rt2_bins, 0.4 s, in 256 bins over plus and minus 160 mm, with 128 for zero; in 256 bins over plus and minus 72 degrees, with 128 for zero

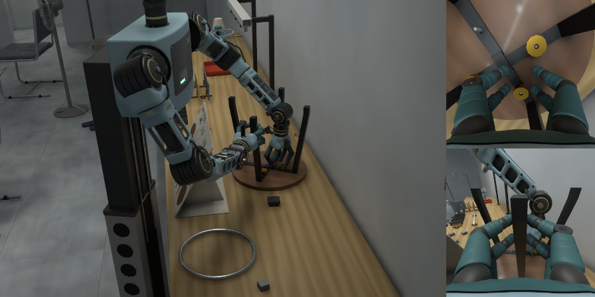R 273 279 251, 17 99 0, 99 -17 0, 12, tips 19 -14 129, 19 14 129, -19 14 129, -19 -14 130. L 344 425 43, -7 6 -100, 70 71 0, 34, tips 18 25 131, 19 -25 131, -19 -25 131, -19 25 131. Base. Camera 531 -1342 1025, -20 87 -46, 98 20 -5

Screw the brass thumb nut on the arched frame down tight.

0 128 128 128 128 128 128 255 128 128 128 128 128 128 128 128 128 128 128 128 128 128 136 128 128 128 175 128 128 128 128 128 128 128 128 128 128 128 128 128 128 128
